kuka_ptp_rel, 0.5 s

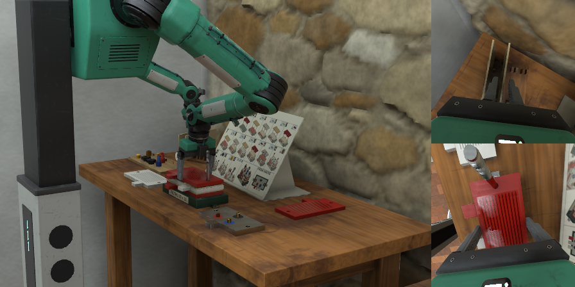R joints 54 8 -103 90 -128 65 2, 399 106 901, 0 17 -98, 100 0 0, 99. L joints 49 48 -71 51 62 -39 31, 712 585 924, 43 16 -89, 34 -94 0, 24. Torso joints 897. Base. Camera -639 -1700 1457, 51 83 -21, 85 -53 0

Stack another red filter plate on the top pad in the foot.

R: PTP_REL {A1 -0.08, A2 -0.16, A3 -0.04, A4 -0.37, A5 0.04, A6 -0.07, A7 -0.14}
R: GRIP(110.0)
L: PTP_REL {A1 -0.06, A2 -0.35, A3 0.14, A4 -0.78, A5 0.49, A6 0.22, A7 -0.78}
L: GRIP(0.0)
